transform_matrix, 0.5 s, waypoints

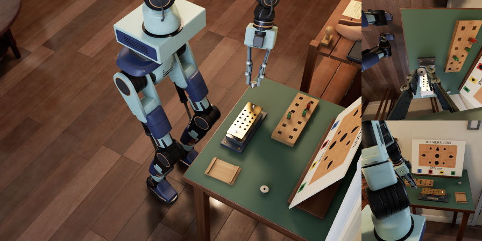R 392 48 113, 13 -36 -92, 94 35 0, 23. Base. Camera 919 -888 1163, -45 47 -76, 77 63 -6
matrix: -0.322 0.937 0.134 0.392 0.866 0.349 -0.357 0.048 -0.382 0.001 -0.924 0.113; gripper: 0.023
base: 0.000 0.000 0.000

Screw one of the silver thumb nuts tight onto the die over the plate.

matrix: -0.747 0.658 0.097 0.415 0.652 0.753 -0.092 0.013 -0.134 -0.005 -0.991 0.116; gripper: 0.016
